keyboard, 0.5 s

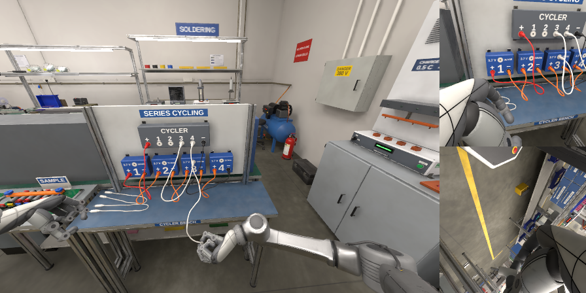R -77 575 344, -89 15 42, -35 35 -87, 0, tips 18 41 120, 19 61 123, 7 49 68, -11 46 60. L -390 378 275, 57 82 10, 17 0 -98, 11, tips 17 -31 122, 18 -70 123, 7 -47 80, -11 -43 71. Base. Camera 1339, 0 44 90, 100 0 0

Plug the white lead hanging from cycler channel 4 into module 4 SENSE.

R> d30 r57 i11 q9 l15 L> r1 x1
